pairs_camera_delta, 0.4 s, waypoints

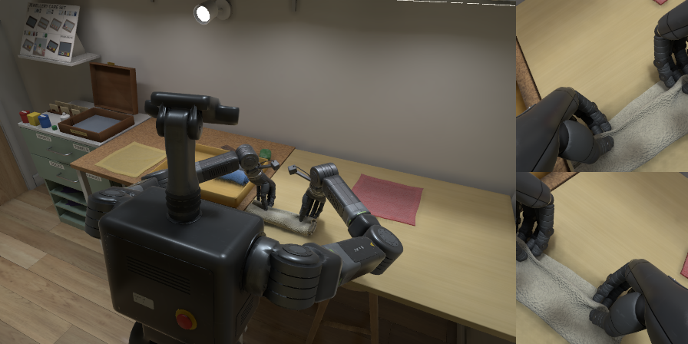R 158 159 1271, -31 91 28, 24 -20 95, 7, tips 16 34 125, 21 57 126, 4 56 126, -13 50 122, -28 52 109. L 35 128 1322, 3 99 14, -53 14 -84, 4, tips 15 -36 124, 21 -56 125, 4 -56 125, -13 -51 122, -28 -52 110. Base. Camera 1602, -1 -84 -54

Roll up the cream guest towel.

R: position x=+0 y=+0 z=+2 rotation rx=+1.8 ry=+0.2 rz=-0.3 grip=-4 thumb thumb_x=-1 thumb_y=+3 thumb_z=+0 index index_x=+0 index_y=-1 index_z=+0 middle middle_x=+1 middle_y=+0 middle_z=+0 ring ring_x=+0 ring_y=+2 ring_z=+0 little little_x=+0 little_y=+1 little_z=+0 | L: position x=+1 y=+0 z=+2 rotation rx=+1.3 ry=+0.4 rz=-0.7 grip=+1 thumb thumb_x=+0 thumb_y=+1 thumb_z=+0 index index_x=+0 index_y=-1 index_z=+1 middle middle_x=+0 middle_y=-1 middle_z=+1 ring ring_x=+0 ring_y=-1 ring_z=+0 little little_x=+0 little_y=-2 little_z=+0 | base forward=+0 left=+0 turn_left=+0.0
